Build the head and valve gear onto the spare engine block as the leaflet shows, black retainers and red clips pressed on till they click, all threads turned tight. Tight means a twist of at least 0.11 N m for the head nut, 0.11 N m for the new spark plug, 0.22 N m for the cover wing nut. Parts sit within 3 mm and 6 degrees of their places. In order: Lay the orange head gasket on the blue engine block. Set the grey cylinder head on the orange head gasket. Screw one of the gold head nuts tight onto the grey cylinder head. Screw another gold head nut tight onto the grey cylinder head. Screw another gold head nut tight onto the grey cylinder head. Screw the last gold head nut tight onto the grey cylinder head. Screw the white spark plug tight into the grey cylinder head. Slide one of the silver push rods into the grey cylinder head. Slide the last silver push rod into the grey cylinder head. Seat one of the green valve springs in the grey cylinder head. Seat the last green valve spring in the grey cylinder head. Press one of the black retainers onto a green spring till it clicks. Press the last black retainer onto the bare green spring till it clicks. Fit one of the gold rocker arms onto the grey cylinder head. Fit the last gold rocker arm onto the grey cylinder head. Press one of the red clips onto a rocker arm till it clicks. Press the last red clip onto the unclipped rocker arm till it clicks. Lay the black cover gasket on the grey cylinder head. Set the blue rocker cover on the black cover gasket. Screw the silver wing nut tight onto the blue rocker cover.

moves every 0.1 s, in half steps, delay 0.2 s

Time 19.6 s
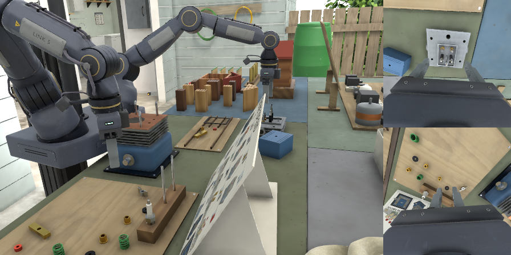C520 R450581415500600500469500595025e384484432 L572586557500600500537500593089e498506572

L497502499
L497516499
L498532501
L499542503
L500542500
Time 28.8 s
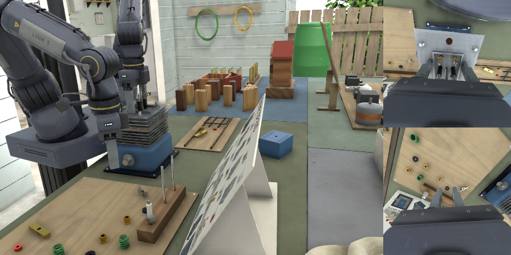C520 R450581415500600500469500595025e384484432 L453571493500600500533500594072e447469558

hold
hold
L499488503
L499466503
L499446503
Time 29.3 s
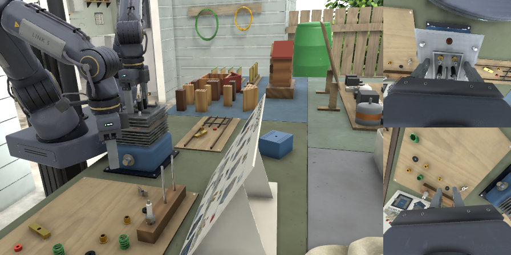C520 R450581415500600500469500595025e384484432 L453570492500600500533500594086e447469559

L497434503
L500432504
L504432505500498500500
L522454514500488500500
L548492528500474500500
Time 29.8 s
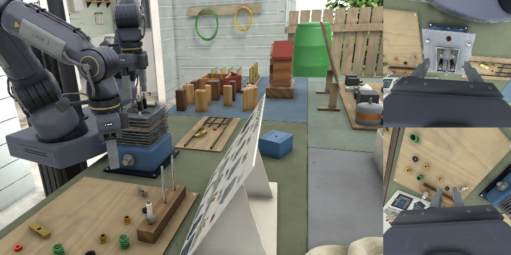C520 R450581415500600500469500595025e384484432 L453556493500600500533500594086e445468566

L569522541500464500500
L573538548500460500500
L567540550500460500495
L565542554500462500500
L561544556500462500484
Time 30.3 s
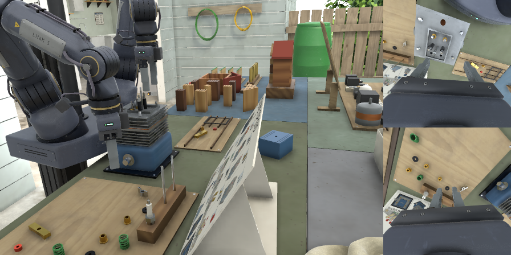C520 R450581415500600500469500595025e384484432 L467557501500600500507500600086e448468571

L557546557500462500500
L556546560502460499481
L555546563501460497500
L551548562499462498489
L545548565500462500500
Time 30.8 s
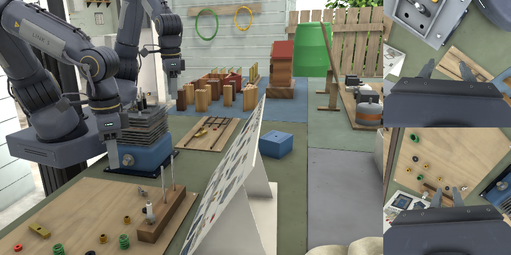C520 R450581415500600500469500595025e384484432 L483569515499600501472499596057e451469573

L545548568500460500488
L543550568500460500500
L539550570499460498491
L535550572499460498500
L531550572500462500500
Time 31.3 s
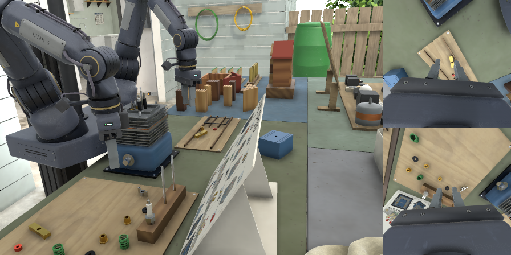C520 R450581415500600500469500595025e384484432 L495583532499600500440499580028e456471574

L529550572502462499500
L526552571502462499500
L520552572500462500500
L514548564500466500500
L509540549499474498500
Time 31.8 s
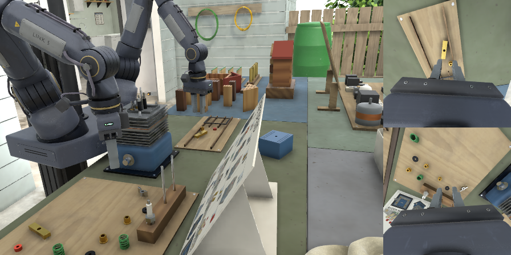C520 R450581415500600500469500595025e384484432 L503596551499600500416499554025e464474573

L506530532501482497500
L502518514
L499508503500498500500
L497504499
L500502500
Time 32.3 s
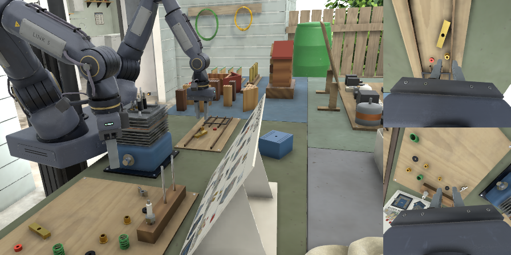C520 R450581415500600500469500595025e384484432 L505605560500600500408500539025e469477572

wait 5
L498498501
hold
hold
L496516502
L496532502
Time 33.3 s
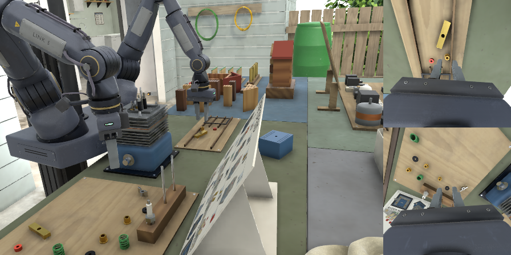C520 R450581415500600500469500595025e384484432 L505605560500600500408500539025e470478572

L498538501
L500532500
L498522501
L498512501
hold
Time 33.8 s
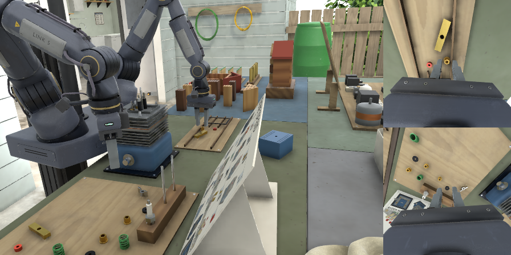C520 R450581415500600500469500595025e384484432 L505613560499600500408499539025e476482569

hold
L499498503500500500475
hold
hold
hold
hold
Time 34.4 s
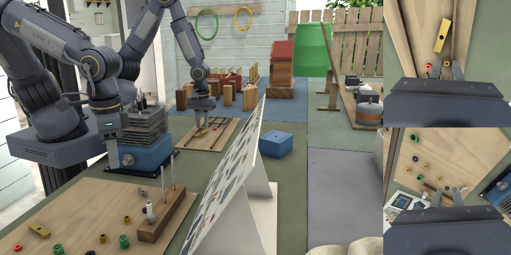C520 R450581415500600500469500595025e384484432 L505614560499600500408499539013e477483569

hold
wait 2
L497480499
L493458494500498500500
L480438476499494498500
L469430457500492500500
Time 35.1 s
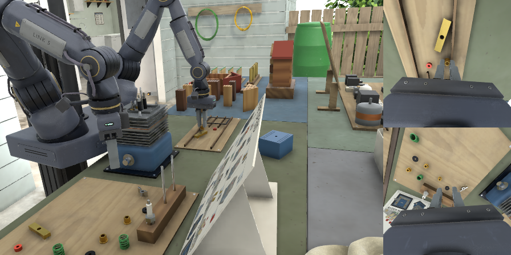C520 R450581415500600500469500595025e384484432 L504610559499600500408500538012e473480570

L460426442500490500500
L456428439500490500500
L453428436500490500500
L454430438501490502500
L452430434501490502500
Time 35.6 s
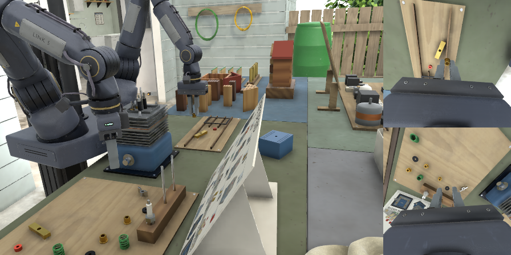C520 R450581415500600500469500595025e384484432 L495591545500600500405500530012e454470571

L452432434500490500500
L452432434500490500500
L452434434498490501500
L451434432498488501500
L451436432500488500500
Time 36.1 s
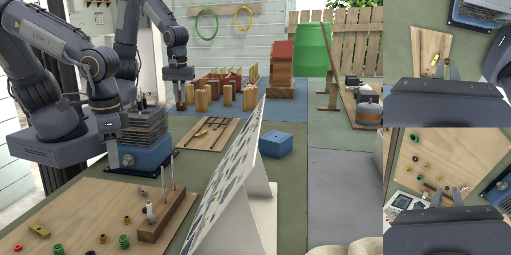C520 R450581415500600500469500595025e384484432 L483573527500600500402500521012e443467575

L451436432500490500500
L449438433501490502500
L449446433498490501500
L453458436498490501500
L470490459
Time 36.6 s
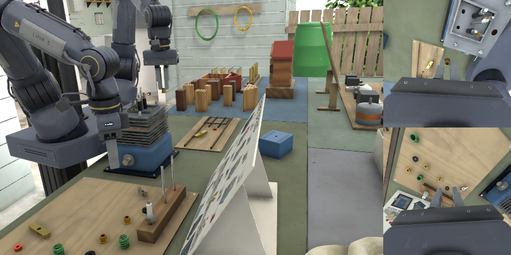C520 R450581415500600500469500595025e384484432 L470557509500600500401500511012e438466573

L485520483
L497524499
hold
hold
hold
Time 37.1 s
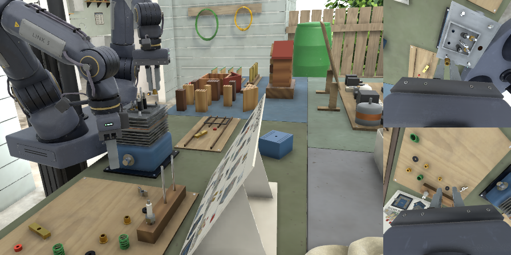C520 R450581415500600500469500595025e384484432 L466558503500600500400500509012e437466568

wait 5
L499514503
L500530504
L500534504
L499528503
L499524503
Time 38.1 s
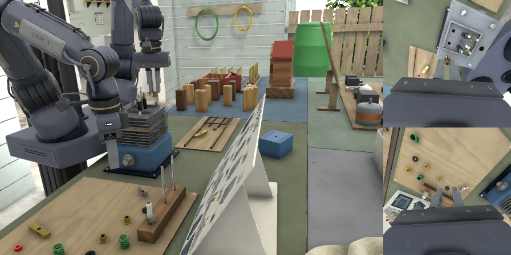C520 R450581415500600500469500595025e384484432 L466562503500600500400500509012e437466565

L499520503
L499512503
hold
hold
L499502503500544500500
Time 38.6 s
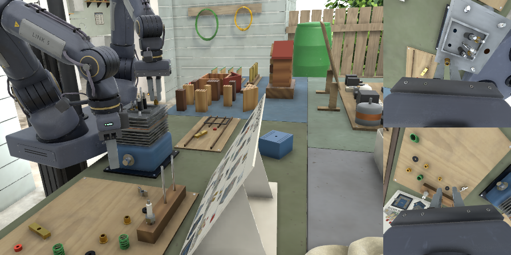C520 R450581415500600500469500595025e384484432 L466567503500600500400500509012e437467563

L499502503500588500500
L499502503500610500500
L499502503500612500500
L499502503500612500500
L499502503500610500500
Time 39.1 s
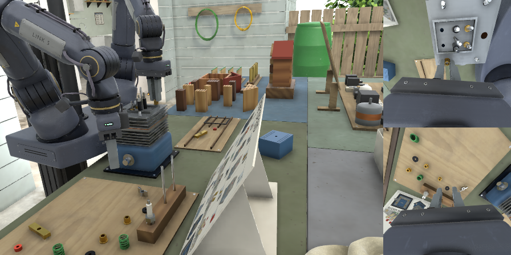C520 R450581415500600500469500595025e384484432 L466567503500600500423500563012e442467565

L499502503500612500500
L499502503500612500500
L499502503500612500500
L499502503500612500500
L499502503500610500500
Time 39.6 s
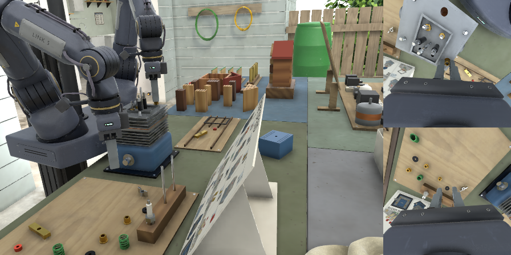C520 R450581415500600500469500595025e384484432 L466567503500600500510500599012e447468568

L499502503500610500500
L499502503500612500500
L499502503500612500500
L499502503500610500500
L499502503500612500500
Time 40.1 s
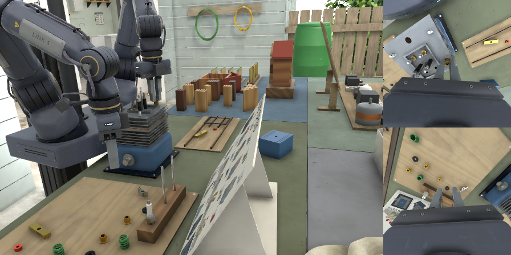C520 R450581415500600500469500595025e384484432 L466567503500600500589500546012e452469570

L499502503500610500500
L499502503500612500500
L499502503500612500500
L499502503500612500500
L499502503500612500500
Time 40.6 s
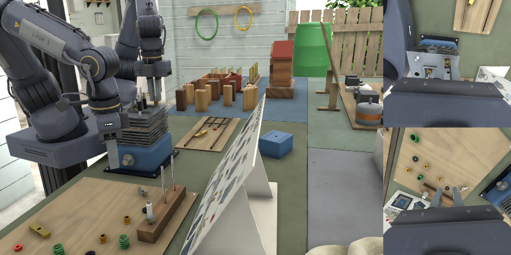C520 R450581415500600500469500595025e384484432 L466567503500600500587500451012e456471571

L499502503500610500500
L499502503500612500500
L499502503500612500500e512506503
L499502503500614500500
L499502503500612500500
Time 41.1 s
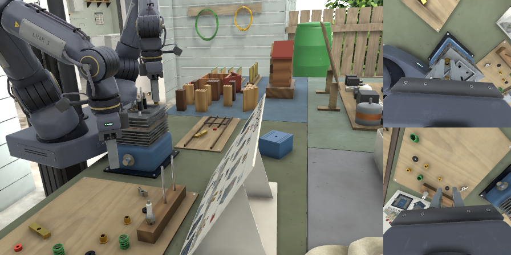C520 R450581415500600500469500595025e384484432 L466567503500600500506500400012e461473573

L499502503500612500500
L499502503500612500500
L499502503498612501500
L499502503500604500510
L499502503500568500508
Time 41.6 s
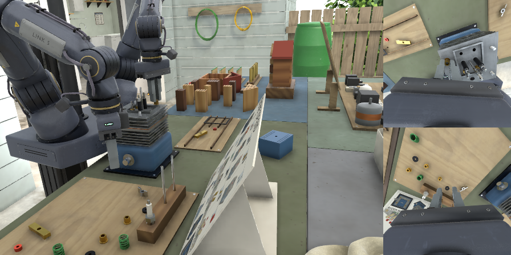C520 R450581415500600500469500595025e384484432 L466567503500600500419500441012e466475574

hold
hold
L499498503500494500500
L499498503500456500500
L498498501500414500500
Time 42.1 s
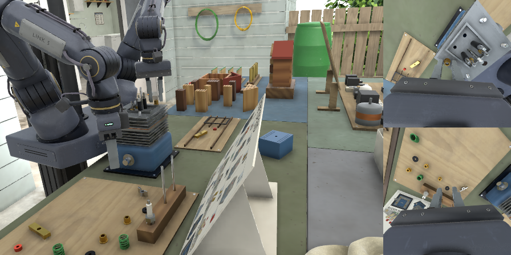C520 R450581415500600500469500595025e384484432 L466568503500600500403500476022e468476575

L498500501500394500500
L499500503500390500500
L499500503500388500500
L499498503499390498500
L499498503499386498500
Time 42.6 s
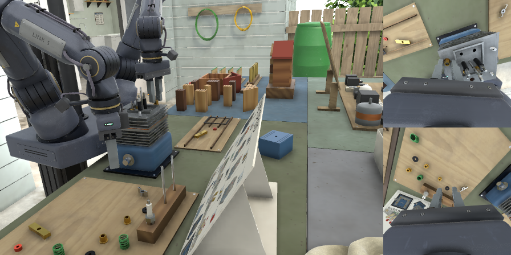C520 R450581415500600500469500595025e384484432 L466568503500600500449500414020e463474573

L499500503500388500500
L498500501500388500500
L500500500500386500500
L499498503500386500500
L499500503500388500500
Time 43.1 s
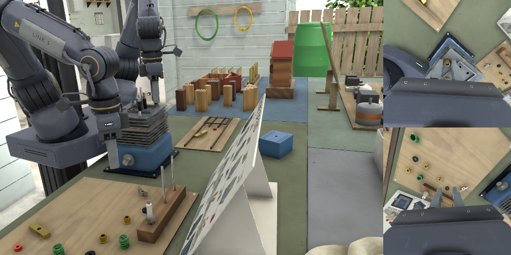C520 R450581415500600500469500595025e384484432 L466568503500600500546500411020e458472572

L499500503500388500500
L499500503500390500500
L499498503500390500500
L499500503500390500500
L499500503500388500500
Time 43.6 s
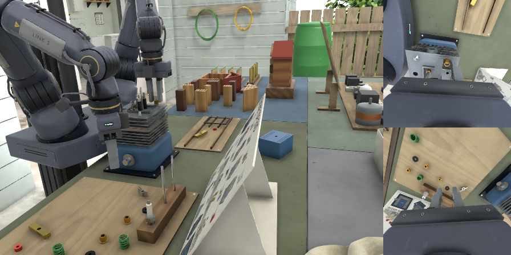C520 R450581415500600500469500595025e384484432 L466568503500600500600500492020e453470570

L499500503500390500500
L499500503500388500500
L498500501500390500500
L498500501500388500500
L499498503500388500500
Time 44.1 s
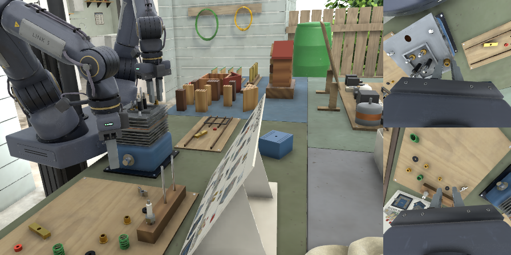C520 R450581415500600500469500595025e384484432 L466568503500600500561500579020e449469568

L499498503500388500500
L499500503499388498500
L499500503499388498500e472494487
L497500503500394500500
L498498501500432500500
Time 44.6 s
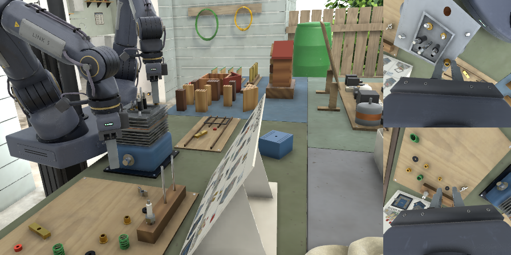C520 R450581415500600500469500595025e384484432 L466569503500600500466500594020e444468565

L499500503500474500500
L499500503
L499500503500500500480
hold
L499498503
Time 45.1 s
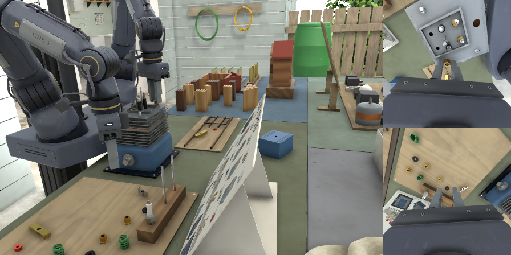C520 R450581415500600500469500595025e384484432 L466569503500600501431499572020e442467564

hold
hold
hold
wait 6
L498500505500546500500
L498500505498590501500
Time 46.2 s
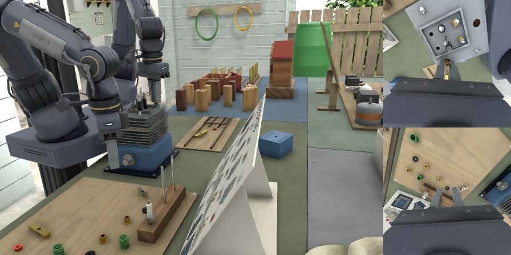C520 R450581415500600500469500595025e384484432 L466568503500600501431499573012e442467564

L500500504498610501500
L500500504500612500500
L500500504500612500500
L500500504500610500500
L500500504500612500500
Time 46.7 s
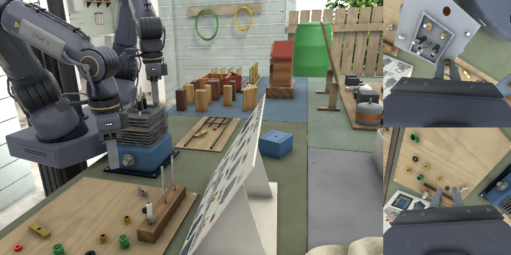C520 R450581415500600500469500595025e384484432 L466568503500600500505500600012e447468567

L500500504500610500500
L500500504500612500500
L500500504502612499500
L500500504502612499500
L500500504500612500500
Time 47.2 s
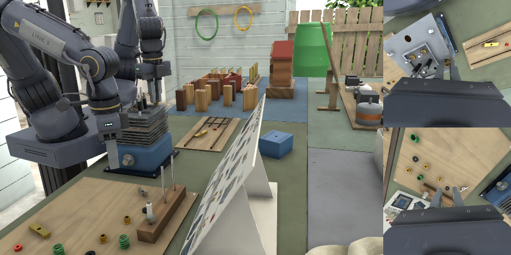C520 R450581415500600500469500595025e384484432 L466569503500600500587500549012e452469569

L500500504500610500500
L500500504500610500500
L500500504500612500500
L500500504500612500500
L500500504500614500500
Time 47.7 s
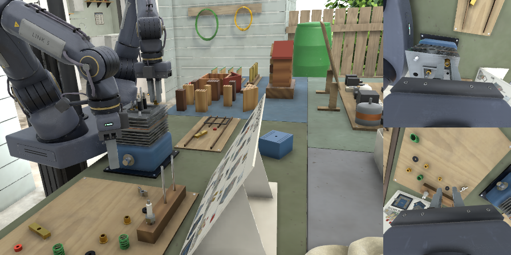C520 R450581415500600500469500595025e384484432 L466569503500600500588500453012e456471571

L500500504500610500500
L500500504500610500500
L500500504500612500500
L500500504500610500500
L500500504500612500500
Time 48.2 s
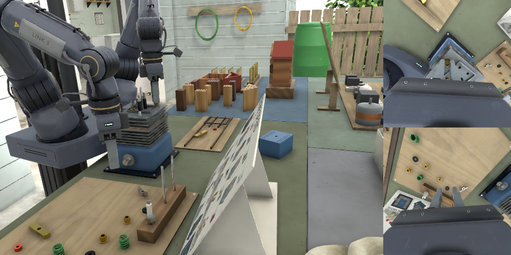C520 R450581415500600500469500595025e384484432 L466569503500600500507500400012e462473573

L500500504500612500500
L500500504500610500500e515508504
L500500504500612500500
L500500504500604500510
L500500504500568500508
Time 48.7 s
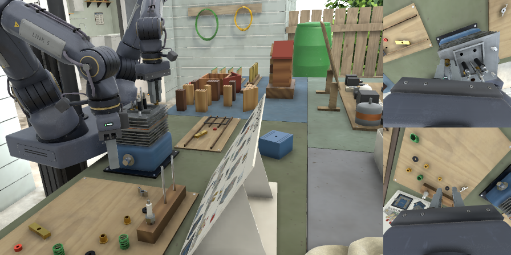C520 R450581415500600500469500595025e384484432 L466569503500600500420500440012e466476574

L500500504500526500500
hold
L498500501500492500500
L498498501500454500500
L498498501500414500500
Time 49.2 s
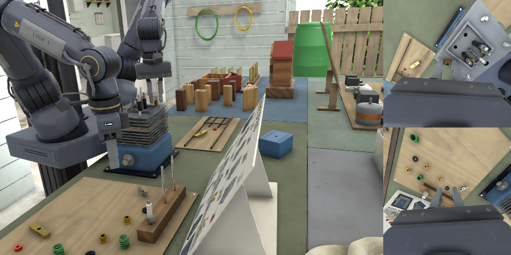C520 R450581415500600500469500595025e384484432 L466569504500600500403500477020e468477574

L498498501500392500500
L498498501500390500500
L499498503499386498500
L499498503499390498500
L497500503500390500500
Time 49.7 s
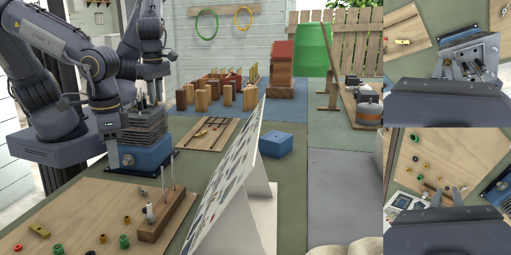C520 R450581415500600500469500595025e384484432 L466569503500600500450500413020e463474573

L499500503500388500500
L499498503500388500500
L499498503500388500500
L499498503500388500500
L498498501500388500500
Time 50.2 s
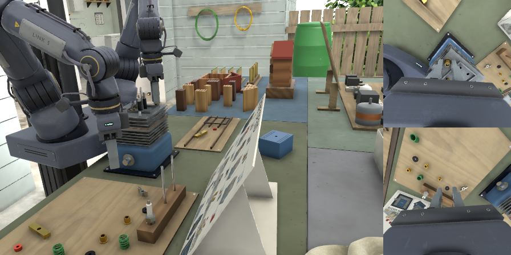C520 R450581415500600500469500595025e384484432 L466569504500600500546500411020e458472572

L498498501500388500500
L499500503500388500500
L499500503500388500500
L499500503500388500500
L499498503500388500500
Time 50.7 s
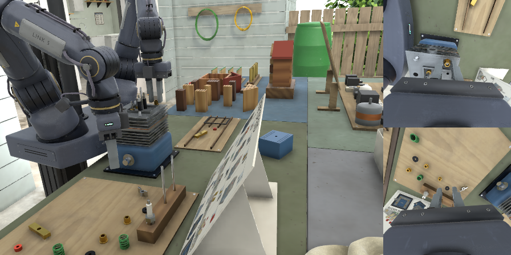C520 R450581415500600500469500595025e384484432 L466569504500600500600500491020e454470570

L499498503500388500500
L499498503500388500500
L498498501500388500500
L498500501500388500500
L498500501500388500500
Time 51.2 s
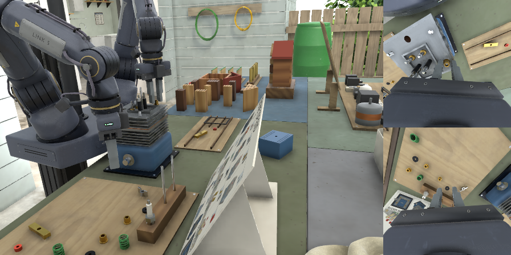C520 R450581415500600500469500595025e384484432 L466569504500600500561500580020e449469568

L499500503500390500500
L499498503500388500500
L499498503500390500500
L499498503500396500500e474496488
L499498503500432500500
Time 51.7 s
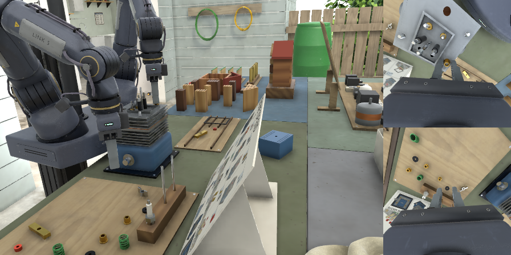C520 R450581415500600500469500595025e384484432 L466569503500600500465500594020e444468566

hold
hold
L499500503499500498480
hold
hold
